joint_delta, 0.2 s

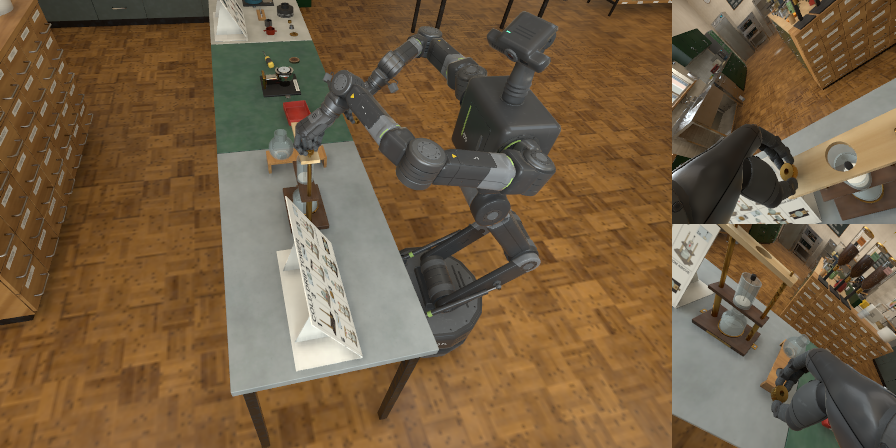R joints 77 83 -70 136 64 -70 51, 380 -298 251, 0 1 -100, 100 9 0, 18, tips 15 30 124, 23 63 125, 6 64 125, -10 43 56, -22 42 51. L joints 103 8 -85 73 63 -92 77, 583 -7 350, 0 0 -100, -97 -25 0, 17, tips 16 -27 124, 24 -59 125, 6 -61 125, -10 -43 56, -22 -42 51. Torso joints 309. Base. Camera 668 931 1101, -13 -64 -76, -99 13 6

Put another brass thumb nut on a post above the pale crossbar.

R500500500500500500500485t501510497i499495498m500496499r500500500l501499501 L493505498510494505509485t500488497i499505498m500506497r500500500l500500500
